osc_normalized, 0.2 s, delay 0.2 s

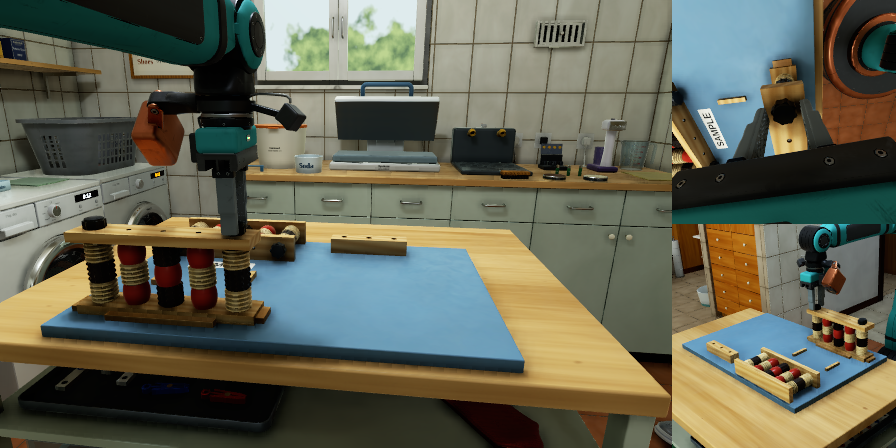R 491 -55 1036, 1 0 -100, -100 -3 -1, 38. Camera -37 -218 1180, 96 6 -26, 6 -100 0

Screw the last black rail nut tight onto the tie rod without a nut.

[0.000, 0.005, -0.006, 0.000, 0.000, 0.000, 0.31]
